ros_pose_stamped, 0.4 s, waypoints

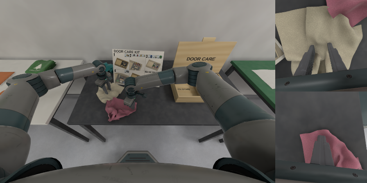R 492 37 18, 0 0 -100, -89 45 0, 0. L 656 257 14, 0 0 -100, -91 43 0, 36. Base. Head 0 52. Camera 130 1 682, 61 0 -79, 0 -100 0
right_pose: {position: {x: 0.4924, y: 0.0368, z: 0.0184}, orientation: {x: 0.522, y: -0.853, z: 0.002, w: 0.001}}
right_gripper: {position: 0.0000}
left_pose: {position: {x: 0.6564, y: 0.2566, z: 0.0140}, orientation: {x: -0.536, y: 0.844, z: -0.001, w: 0.001}}
left_gripper: {position: 0.0360}
base: {forward: 0.0000, left: 0.0000, turn_left: 0.000}
head: {pan: 0.000, tilt: 0.906}

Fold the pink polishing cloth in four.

right_pose: {position: {x: 0.4931, y: 0.0377, z: 0.0624}, orientation: {x: 0.469, y: -0.883, z: 0.000, w: -0.001}}
right_gripper: {position: 0.0448}
left_pose: {position: {x: 0.6555, y: 0.2590, z: 0.0077}, orientation: {x: -0.536, y: 0.844, z: 0.000, w: 0.001}}
base: {forward: 0.0000, left: -0.0001, turn_left: 0.000}
